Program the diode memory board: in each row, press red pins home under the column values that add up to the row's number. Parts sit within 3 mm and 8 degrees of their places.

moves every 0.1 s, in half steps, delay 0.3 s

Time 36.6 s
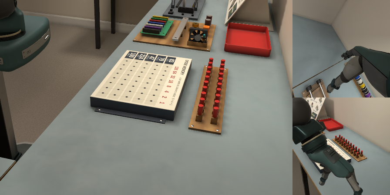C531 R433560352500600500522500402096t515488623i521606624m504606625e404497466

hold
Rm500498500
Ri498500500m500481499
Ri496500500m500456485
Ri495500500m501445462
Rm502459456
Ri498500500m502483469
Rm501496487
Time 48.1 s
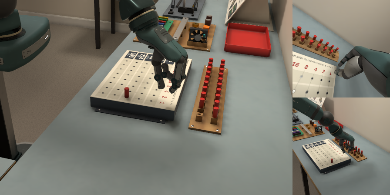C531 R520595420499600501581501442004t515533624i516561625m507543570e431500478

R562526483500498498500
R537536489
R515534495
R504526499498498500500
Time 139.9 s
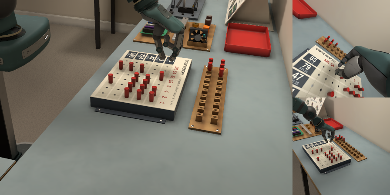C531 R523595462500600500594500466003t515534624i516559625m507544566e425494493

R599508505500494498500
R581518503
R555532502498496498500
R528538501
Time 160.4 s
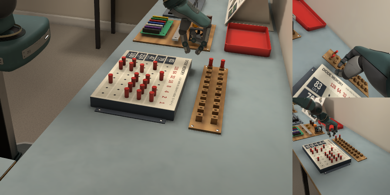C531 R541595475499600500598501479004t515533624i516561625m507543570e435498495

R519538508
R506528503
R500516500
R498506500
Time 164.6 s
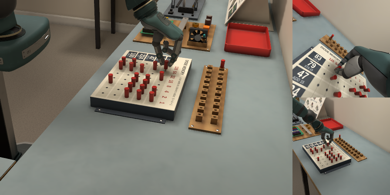C531 R520600464500600500594500467000t516537623i516557625m507545563e425494493

R500518500i504478490
R500522502
R498522502
R498518500
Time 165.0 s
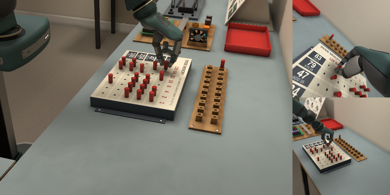C531 R520601464500600500594500467000t516537623i516557625m507545563e425494493

hold
hold
R500508500t502516494i503483493
R500506500t501506498i501494498
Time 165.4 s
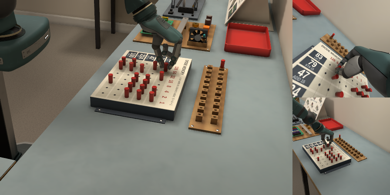C531 R520602464500600500594500467000t516537623i516557625m507545563e426494493

R500502500t500499500i500501500
R500496500500500500500t500498500i500502500
R500484498
R506470501
R531464510500496500500
R559468519500492500500m500500501
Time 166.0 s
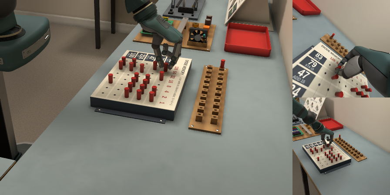C531 R520602464500600500594500467002t516535624i516559625m507545563e426494493

R585484526500490500500t500499500i500501500m500501504
R598494533500488500500i499502501m500500505
R605500534500488500500t499498501m500499508
R605500536500488500500
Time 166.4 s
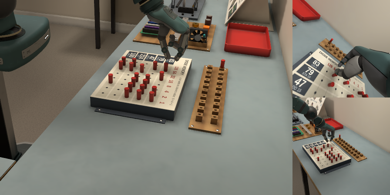C531 R526596466500600500595500469003t516534623i516559625m507545563e427495494

R599504535500490498500m499500502
R590510531500492498500m499500502
R565526523500494498500
R540538514m500500502
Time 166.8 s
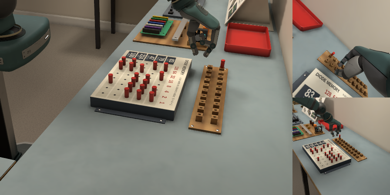C531 R546595472499600500597501478005t515532624i515561626m507544571e441502493

R519536508m500500502
R507528503
R500516502
hold
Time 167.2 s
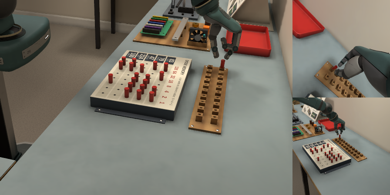C531 R561600477499600500598501482006t515532624i515561626m506544573e453511493

hold
hold
Rt500505500i501493500
hold
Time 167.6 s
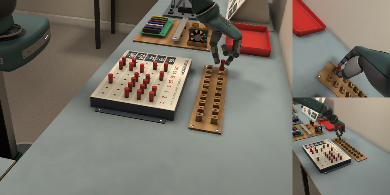C531 R561604478500600500598500482005t515532624i515561626m506544574e454512493

Rt500505500i501492499
Rt500504499i501494498
Rt501510496i502489495m500500497
Rt502516494i503484493
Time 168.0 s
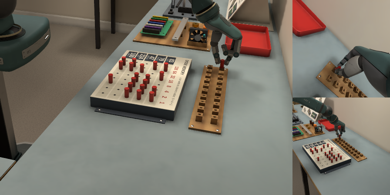C531 R561603478500600500598500482002t515534625i516558627m506544574e454512493

R500490500t502517494i503483493m500500497
R498468500t502515495m500500497
R478454500m500500497
R445456500i503484494m500500497
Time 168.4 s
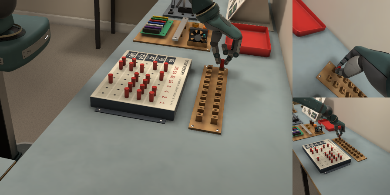C531 R561603478500600500598500482000t515536624i516556626m506544572e454512493

R415470498500502500500m500500497
R399486497500504500500
R393496498500504502500m500500497
R391500497500504502500
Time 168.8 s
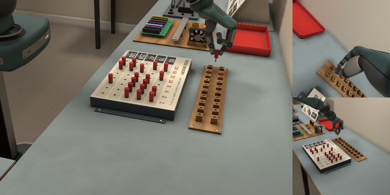C531 R554595477500600500598500482000t515536624i517556626m506544568e448507494

R391500497502506502500m500500497
R389500497502506502500
R393500498500506502500
R399500497500506502500m500501499
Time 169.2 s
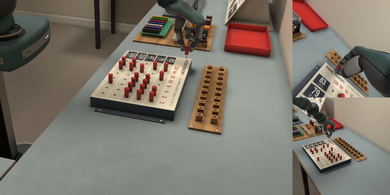C531 R532594477501600500598499479000t515536624i517556626m506544565e432496496

R409502497500506502500
R423506498500506502500
R445512498
R466516498
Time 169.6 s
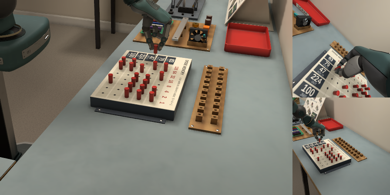C531 R510594477501600500597499474000t515536624i517556626m506545563e414490499

R484514497500502502500
R494508499
Rt503516494
R500500500500500500500
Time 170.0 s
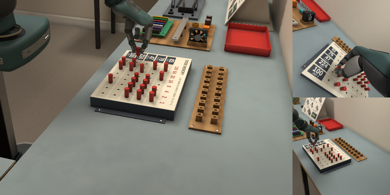C531 R500597477500600500596500472000t515536624i517556626m506545563e406489501

hold
R500502498
hold
R500508498
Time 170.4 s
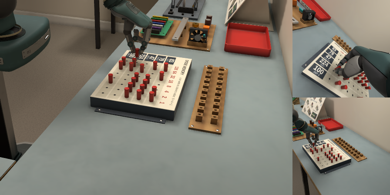C531 R500597477500600500596500472000t516536624i517556626m506545563e406489501

R500514500
R500516500
R500510500
R498506500
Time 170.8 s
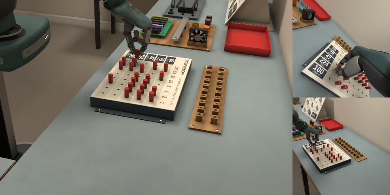C531 R500599476500600500596500472000t516536624i517556626m506545563e407489500

hold
hold
hold
R500506500t503521492i503477490
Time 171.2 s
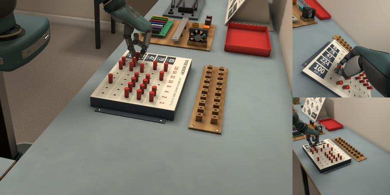C531 R500600476500600500596500472000t516536624i517556626m506545563e408489500

R500512500t504523491i504476489
R500518500t504523490
R498520500
R500516500
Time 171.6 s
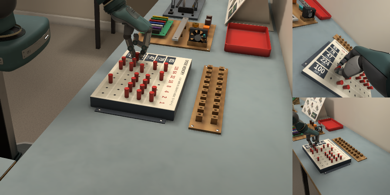C531 R500601476500600500596500472000t516536624i517556626m506545563e408489500

hold
hold
R500508500t501512496i502488495
R500504500t500501500i500501500
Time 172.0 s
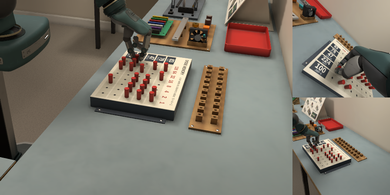C531 R500602476500600500596500471000t517536624i516556626m506545563e410489499

R500500500t500498500i500502500
R502496498t500496500i499504500
R502480498t500490500i499511500m500500502
R500458500t499481500i499518500m500499506
R500430502t499486500i500514500m500499504
R499408508500498500500t499494500i500507500m500497505
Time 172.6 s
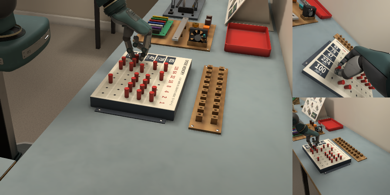C531 R500602476500600500596500472005t516532624i516559626m506545563e410489500

R494398523500494500500m500500505
R486400542500490500500m500500506
R483426558500486500500
R481452566500484500500
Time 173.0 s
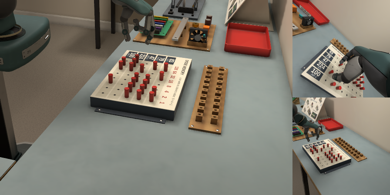C531 R500586478500600500596500472026t515518624i515575626m506543569e400488502

R482478560502486502500
R487490546502488502500
R495498528
hold
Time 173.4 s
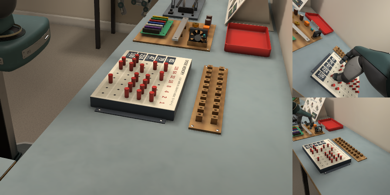C531 R496573489500600499598499482025t515519624i515575626m506543574e387488506

hold
hold
hold
hold
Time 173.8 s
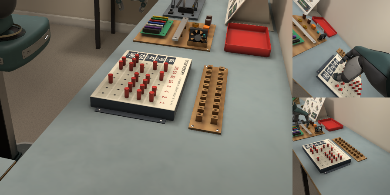C531 R495572493500600500599500486025t515519624i515575626m506543574e384489505

hold
hold
hold
hold
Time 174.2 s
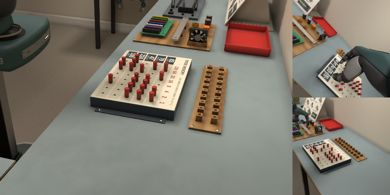C531 R495572494500600500599500486025t515519624i515575626m506543574e384489505

hold
hold
hold
hold
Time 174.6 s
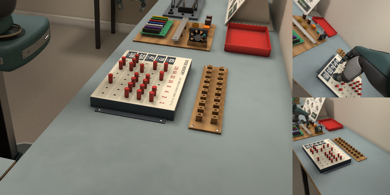C531 R495572494500600500599500486025t515519624i515575626m506543574e384489505

done
